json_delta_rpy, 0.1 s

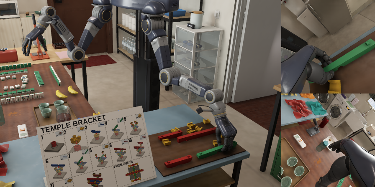R 521 -280 319, 0 0 -100, 100 0 0, 96, tips 15 -12 123, 21 106 124, 4 106 125, -13 107 122, -28 104 102. L 230 778 33, 0 0 -100, -35 -94 0, 13, tips 15 -34 124, 24 -62 125, 6 -62 125, -10 -40 59, -21 -40 54. Base. Camera 1340 1281 837, -67 -61 -42, -68 73 1

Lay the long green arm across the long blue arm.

{"left": {"position": {"x": 1.0, "y": -3.0, "z": 13.3}, "rotation": {"roll": 0.0, "pitch": 0.0, "yaw": -0.5}, "grip": 0.00}}
